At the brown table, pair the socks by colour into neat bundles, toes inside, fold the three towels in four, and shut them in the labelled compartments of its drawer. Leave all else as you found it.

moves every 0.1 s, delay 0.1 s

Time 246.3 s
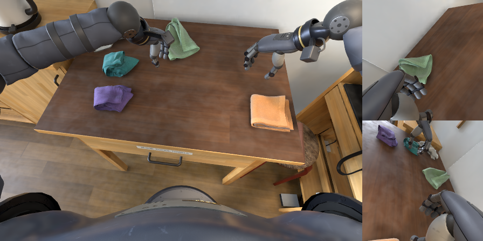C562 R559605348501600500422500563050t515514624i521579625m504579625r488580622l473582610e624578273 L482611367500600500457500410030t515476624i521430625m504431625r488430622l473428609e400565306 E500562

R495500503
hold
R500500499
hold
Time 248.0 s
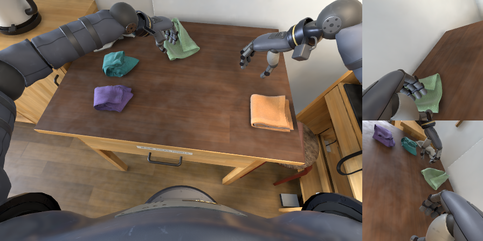C562 R557605349500600500424500565050t515514624i521579625m504579625r488580622l473582610e622579275 L489613388516597519438525425030t515476624i521430625m504431625r488430622l473428609e406571308 E500562

L507506523509508492500e513511503
L508507523509508491500e517517502
L508507524509507491500
L507509523510507490500
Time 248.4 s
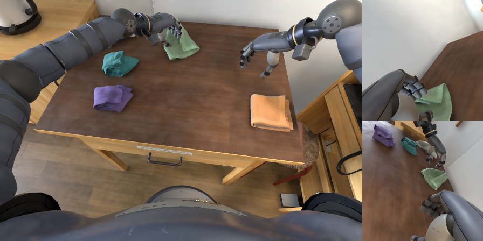C562 R557605349500600500424500565050t515514624i521579625m504579625r488580622l473582610e622579275 L493615399531591528434542438030t515476624i521430625m504431625r488430622l473428609e412575310 E500562

L507511522510507489500
L506515520509507490500
L506518516508506492500
L505520509505503495500
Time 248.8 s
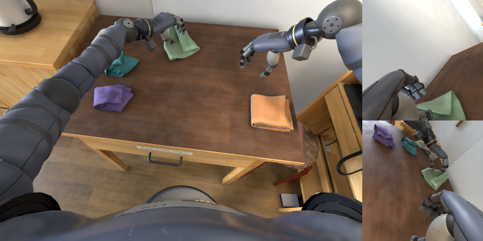C562 R557605349501600500424501565050t515514624i521579625m504579625r488580622l473582610e622579275 L497620409548580535436559451030t515476624i521430625m504431625r488430622l473428609e429588309 E500562

L503519504
L500515502
L500510501501500501500
L500505501
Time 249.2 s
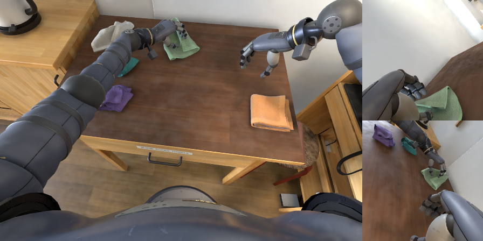C562 R557605349500600500424500565050t515514624i521579625m504579625r488580622l473582610e622579275 L499628412553576537438564456030t515476624i521430625m504431625r488430622l473428609e442586311 E500562

hold
L499500500500500500500
hold
hold
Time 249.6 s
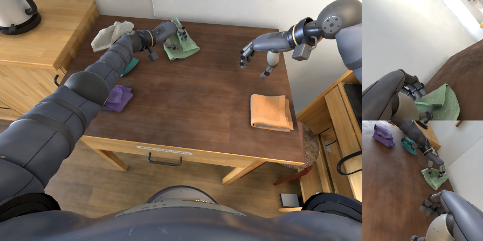C562 R557605349500600500424500565050t515514624i521579625m504579625r488580622l473582610e622579275 L499629412553576537437565456030t515476624i521430625m504431625r488430622l473428609e445585312 E500562

L500500501500498500500
L500501501500496500500
L500502502500494500500
L501501502500493500500
